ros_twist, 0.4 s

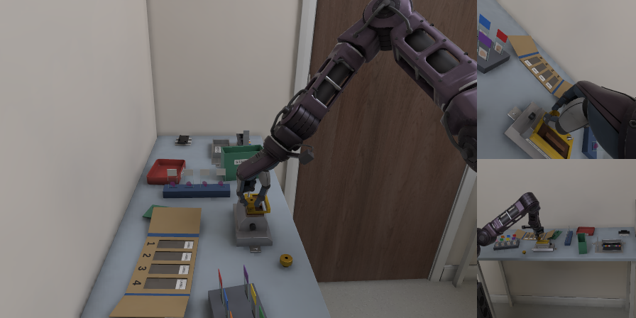R 428 -344 94, 0 0 -100, 100 8 0, 3, tips 21 29 103, 14 53 104, 5 36 57, -8 33 52, -17 33 46. Base. Camera 510 279 476, -7 -91 -41, -100 7 3

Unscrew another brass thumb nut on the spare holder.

twist: {linear: {x: -0.002, y: 0.000, z: 0.001}, angular: {x: 0.00, y: 0.00, z: 0.17}}
gripper: {position: 0.000}
thumb: {thumb_x: 0.008, thumb_y: 0.003, thumb_z: -0.001}
index: {index_x: -0.002, index_y: -0.003, index_z: 0.001}
middle: {middle_x: 0.000, middle_y: 0.001, middle_z: -0.004}
ring: {ring_x: 0.000, ring_y: 0.000, ring_z: -0.005}
little: {little_x: -0.001, little_y: 0.003, little_z: -0.005}
cmd_vel: {linear: {x: 0.000, y: 0.000}, angular: {z: 0.000}}
